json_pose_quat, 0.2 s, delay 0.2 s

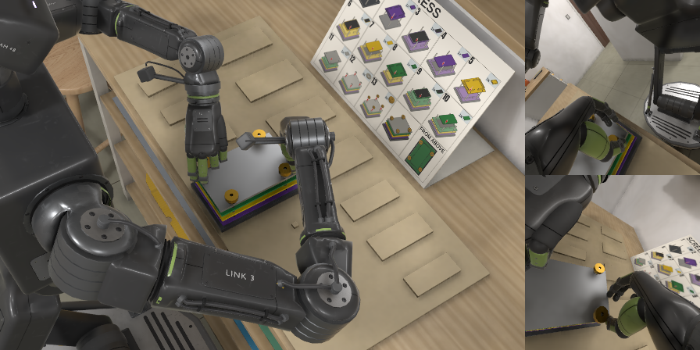R 471 -34 97, 0 0 -100, 49 87 0, 30, tips 7 26 123, 24 71 126, 7 72 125, -10 40 66, -21 39 59. L 313 45 96, 0 1 -100, 49 87 1, 32, tips 21 -24 124, 24 -71 126, 6 -71 126, -10 -40 66, -21 -39 60. Base. Camera 3 -709 1191, 30 50 -81, 85 -52 0
{"right": {"position": [0.471, -0.034, 0.097], "rotation": [0.002, -0.254, -0.967, -0.001], "gripper": 0.030, "thumb": [0.007, 0.026, 0.123], "index": [0.024, 0.071, 0.126], "middle": [0.007, 0.072, 0.125], "ring": [-0.010, 0.040, 0.066], "little": [-0.021, 0.039, 0.059]}, "left": {"position": [0.313, 0.045, 0.096], "rotation": [0.001, 0.252, 0.968, 0.003], "gripper": 0.032, "thumb": [0.021, -0.024, 0.124], "index": [0.024, -0.071, 0.126], "middle": [0.006, -0.071, 0.126], "ring": [-0.010, -0.040, 0.066], "little": [-0.021, -0.039, 0.060]}, "base": [0.000, 0.000, 0.000]}

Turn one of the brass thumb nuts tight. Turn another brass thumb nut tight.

{"right": {"position": [0.448, -0.026, 0.095], "rotation": [0.005, -0.253, -0.967, -0.001], "gripper": 0.040, "thumb": [0.017, 0.017, 0.125]}, "left": {"position": [0.332, 0.036, 0.097], "rotation": [0.001, 0.251, 0.968, 0.004], "gripper": 0.024, "thumb": [0.013, -0.022, 0.124]}}
